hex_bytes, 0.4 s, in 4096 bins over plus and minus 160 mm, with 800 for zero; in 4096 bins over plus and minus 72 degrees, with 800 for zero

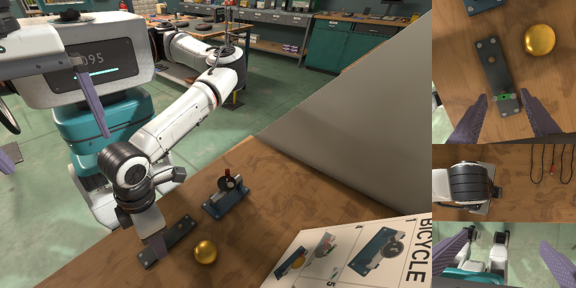R -259 210 257, 0 100 0, -79 0 -61, 128. L -149 488 231, 0 100 0, 58 0 -82, 60. Base. Camera 529, -1 63 78, 100 1 0

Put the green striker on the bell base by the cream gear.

8008008008008008000007FB801843800800800B2C800800800
